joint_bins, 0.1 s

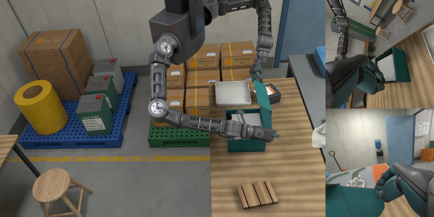R joints 44 55 -55 85 102 -24 9, 652 -238 1118, 14 70 -70, 98 1 21, 0, tips 15 42 123, 23 55 125, 7 59 125, -10 40 61. L joints 87 58 -106 121 94 -33 -69, 451 94 1115, 49 -15 -86, 39 92 6, 2, tips 15 -39 124, 23 -51 124, 6 -60 126, -10 -41 57. Torso joints 540. Base. Camera 903 -1165 2227, -51 50 -69, 79 60 -15

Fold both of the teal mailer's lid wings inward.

127 129 128 129 128 128 128 1 128 128 128 128 128 128 128 128 128 128 128 127 128 128 128 129 127 128 130 0 128 128 128 128 128 128 128 128 128 128 127 127 128 128 128 128
